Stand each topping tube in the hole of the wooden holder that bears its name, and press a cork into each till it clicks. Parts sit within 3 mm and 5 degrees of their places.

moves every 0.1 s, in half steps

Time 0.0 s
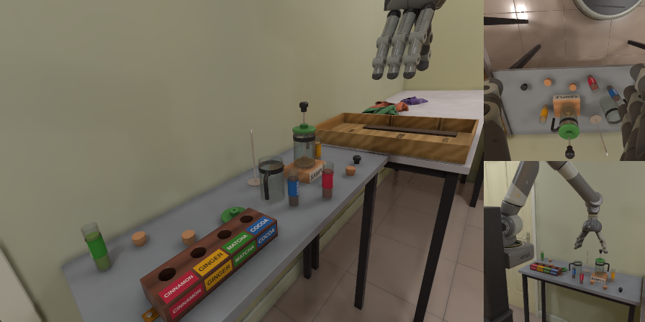C521 R593509399500600500423500436152t500408676i530590678m500590678r470590678e602382319

hold
Ri500503499r500503499
Ri500513494r500513494
Ri500520490r500520490
Ri500527483r500527483
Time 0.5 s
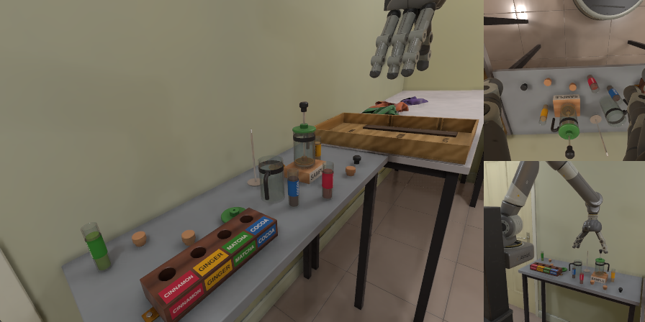C521 R593509399500600500423500436152t500408676i530606671m500590678r470606671e602382319

Ri500521485r500521485
Ri500513490r500513490
Ri500507494r500507494
hold
Ri500501499r500501499
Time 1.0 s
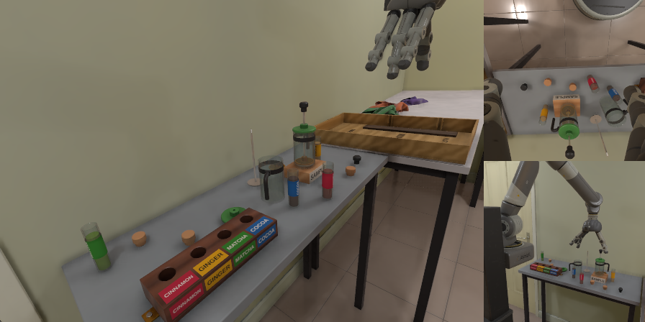C521 R593509399500600500423500436152t500407676i530624657m500590678r470624657e602382319

B501500506
B505500520
R498500500 B510500537
R494500501 B513501552
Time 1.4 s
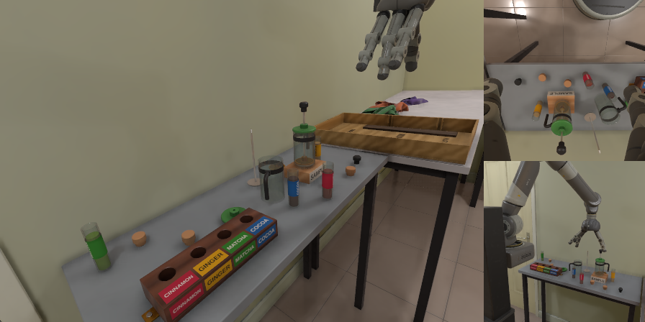C521 R585509400500600500427500432152t500407676i530625657m500590678r470625657e598382321

B515501560
R498500498 B515501560
B513501553
B510500541
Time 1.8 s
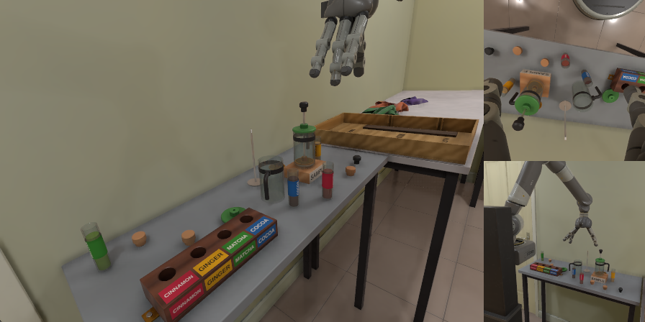C521 R556509400500600500440500420152t500407676i530625657m500590678r470625657e584382324

B506500523
R504498500
R506498501
hold
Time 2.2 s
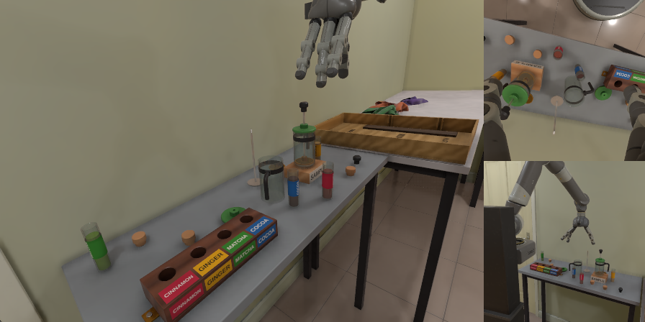C521 R551509399500600500444500417152t500407676i530625657m500590678r470625657e581382325

hold
hold
R494510499t500507500m500493500
R488522499t500512500m500488500
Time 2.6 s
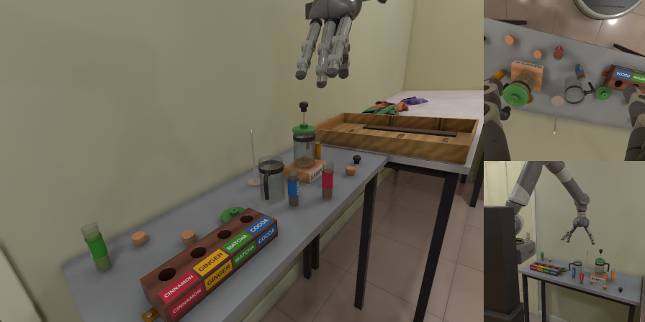C521 R550510399500600500443500417152t500409676i530625657m500588679r470625657e581383325

R476544500t500511500m500489500
R466564499t500509499m500490499
R458580498t500507499m500489499
R454586499t500507500m500489500
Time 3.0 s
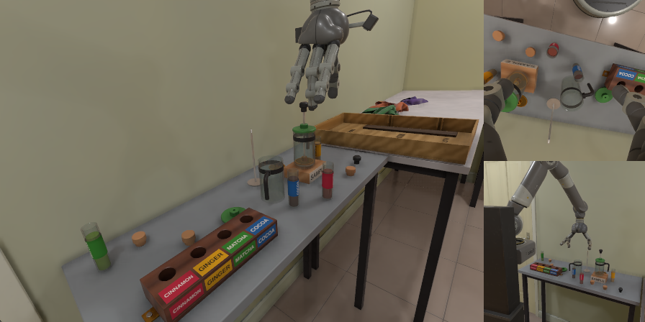C521 R543523399500600500444500417126t500423676i530625657m500572678r470625657e579388335

R450588499500502500500t500507500m500488500
R450588499t500507500m500488500
R452588499t500508500m500488500
R454584499t500508499m500488500
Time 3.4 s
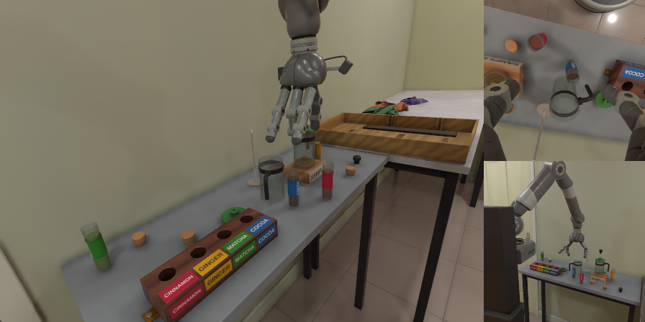C521 R533543399501600499443500418103t500431676i530625657m500557678r470625657e570398348

R460572498502500502500t500509499m500488500
R468558499t500509500m500488500
R480538498t500509500m500488500
R488522499t500510500m500489500
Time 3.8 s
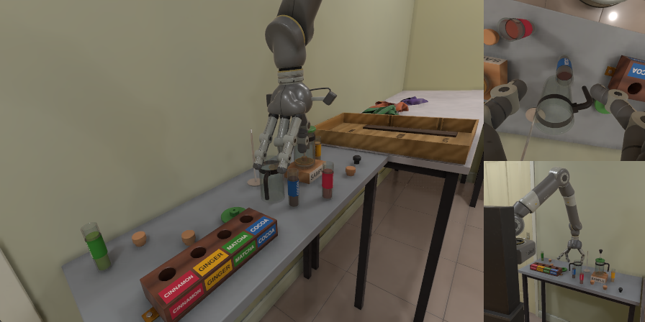C521 R525556398500600500443500418079t500440676i530625657m500543678r470625657e563407356

R494510499t500510500m500495500
R498502500t500510500m500496500
Rt500512500
Rt500512500
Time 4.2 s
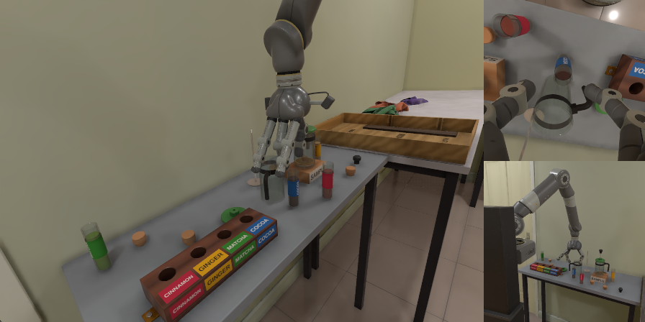C521 R524557398500600500443500418061t500452676i530625657m500536678r470625657e563407356

Rt500501500m500497500
Rt500507499i500496503m500486497r500496503
R500502500t500504500i500500499m500501500r500500499
R502512500500502500500t500508499i500499501m500494499r500499501
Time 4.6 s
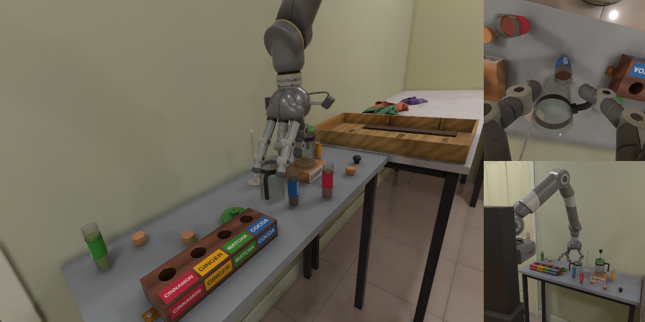C521 R525558398500600500443500418046t500460676i530622659m500528677r470622659e563407356

R502524498t500503500i500503498m500507501r500503498
R502534498
R502540500t500503501m500497501
R500536500t500504500m500496500
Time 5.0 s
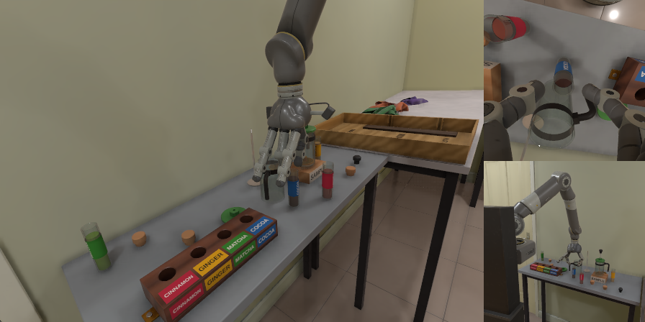C521 R525565398500600500442500419046t500463676i530625656m500533678r470625656e561412360

R500526500t500505500m500495500
R500516500t500505500m500495500
R500508500t500505500
Rt500505500m500495500
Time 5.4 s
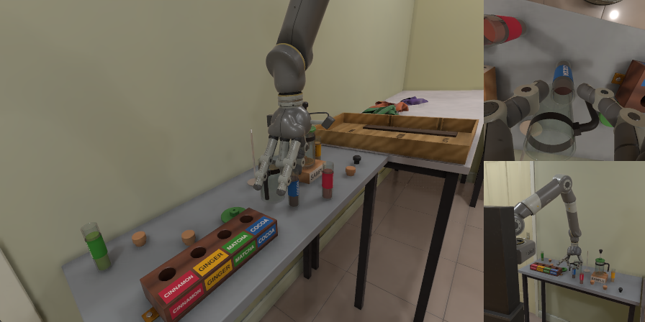C521 R525569398500600500442500419034t500469676i530625657m500526678r470625657e559415361

R500500500t500505500m500495500
Rt500505500m500495500
Rt500505500m500495500
Rt500502499i500499501m500496498r500499501
Rt500506498i500496503m500489496r500496503
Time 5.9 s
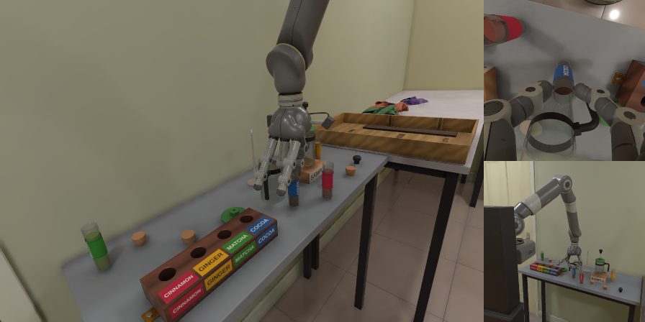C521 R525569398500600500442500419026t500473676i530625657m500522678r470625657e559415361

Rt500510496i500492507m500483493r500492507
Rt500511496i500493506r500493506
R500498500t500512496i500492506m500483494r500492506
R500490500i500492506r500492506
